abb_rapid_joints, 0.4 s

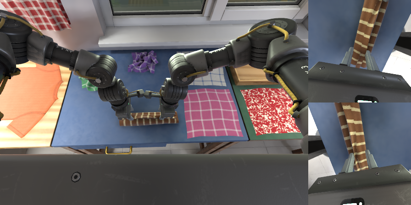R joints 78 11 -112 106 -58 -18 87, 402 -35 829, 0 18 -98, 100 7 1, 34. L joints 83 20 -120 113 -51 -20 91, 399 108 829, 1 -17 -98, -100 -7 0, 37. Torso joints 798. Base. Head 0 62. Camera 115 0 1474, 47 0 -88, 0 -100 0
T_ROB_R: MoveAbsJ [78.2,10.6,-112.3,105.6,-58.4,-17.9,86.8], vmax, fine, tool0;
T_ROB_R: g_MoveTo 34.2;
T_ROB_L: MoveAbsJ [82.6,19.6,-120.5,113.4,-51.2,-19.5,91.1], vmax, fine, tool0;
T_ROB_L: g_MoveTo 36.7;
Set_torso [797.6];
Set_base [0.0,0.0,0.0];
Set_head [-0.1,61.9];

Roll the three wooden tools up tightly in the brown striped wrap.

T_ROB_R: MoveAbsJ [77.6,17.9,-111.0,110.3,-53.5,-18.9,82.4], vmax, fine, tool0;
T_ROB_R: g_MoveTo 31.2;
T_ROB_L: MoveAbsJ [82.9,26.7,-120.7,116.9,-44.9,-19.8,83.9], vmax, fine, tool0;
T_ROB_L: g_MoveTo 33.7;
Set_head [-0.2,62.0];
